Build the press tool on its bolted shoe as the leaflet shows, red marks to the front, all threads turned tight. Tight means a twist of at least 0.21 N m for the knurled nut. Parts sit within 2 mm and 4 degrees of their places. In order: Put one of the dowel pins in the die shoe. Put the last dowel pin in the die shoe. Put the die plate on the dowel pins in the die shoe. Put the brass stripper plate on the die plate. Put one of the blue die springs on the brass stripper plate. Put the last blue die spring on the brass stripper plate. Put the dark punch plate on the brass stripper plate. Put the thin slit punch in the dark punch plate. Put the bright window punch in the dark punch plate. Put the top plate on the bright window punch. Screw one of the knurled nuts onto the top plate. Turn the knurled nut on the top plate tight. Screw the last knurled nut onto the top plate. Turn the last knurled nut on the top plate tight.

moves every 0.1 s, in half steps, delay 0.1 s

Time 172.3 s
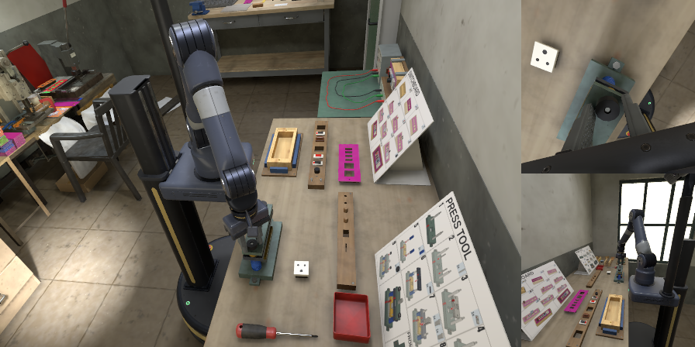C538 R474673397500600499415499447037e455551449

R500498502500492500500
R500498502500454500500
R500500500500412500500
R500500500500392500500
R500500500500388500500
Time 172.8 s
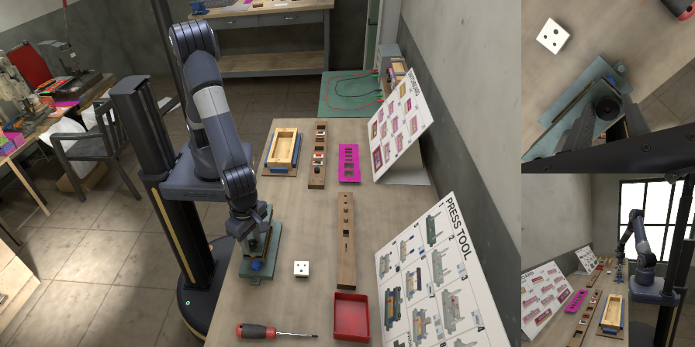C538 R474673397500600499455499410037e455551449

R500498502500388500500
R500500502500390500500
R498500500500388500500
R498500500500390500500
R500498500500392500500
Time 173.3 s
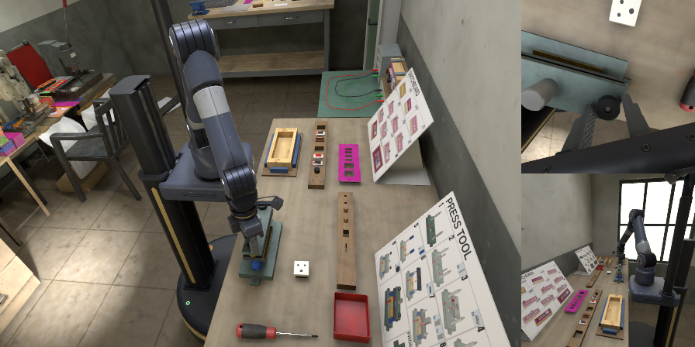C538 R474673397500600499556500417037e455551449

R500498500500392500500
R500500500500390500500
R500500502500388500500
R500500502500390500500
R500498500500390500500
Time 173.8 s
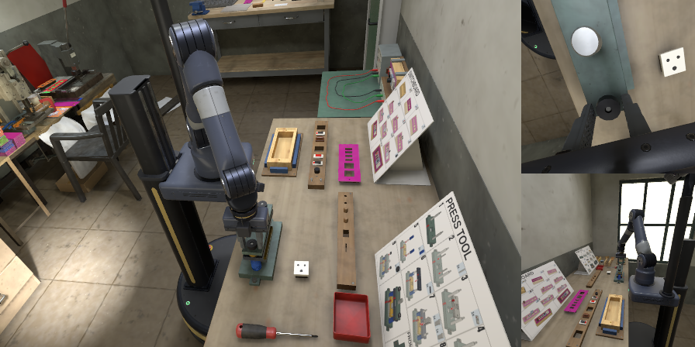C538 R474673397500600499600500507037e455551450

R500500500500390500500
R500500500500390500500
R498500502500390500500
R498498502500392500500
R500498500498392500500
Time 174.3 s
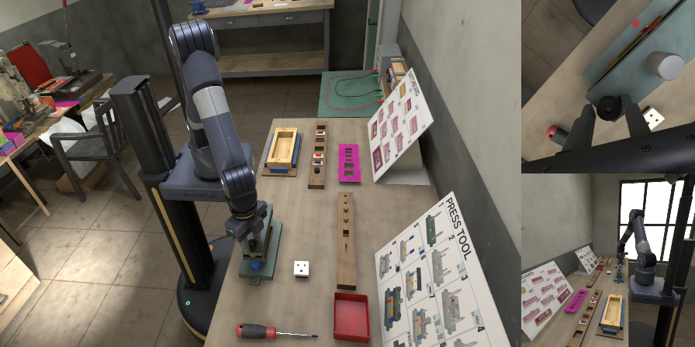C538 R474673397500600499544500590037e455551449

R500500500498390500500
R500500502500390500500
R500500502500390500500
R500500500500388500500
R500500500500390500500
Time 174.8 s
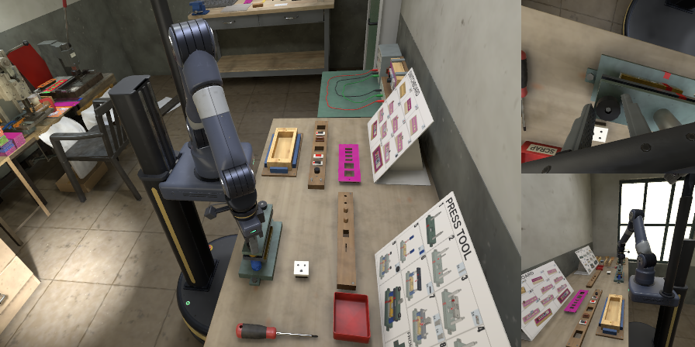C538 R474673397500600500444501583037e455551449

R500498500498392500500
R500498500498388500500
R500500502500390500500
R498500502500398500500
R498498500500436500500
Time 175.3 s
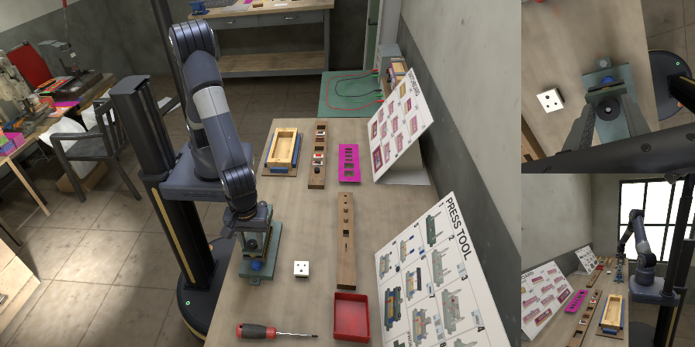C538 R474673397500600500400500497037e455551449

hold
R500500500
hold
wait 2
R500500502500500500463
hold
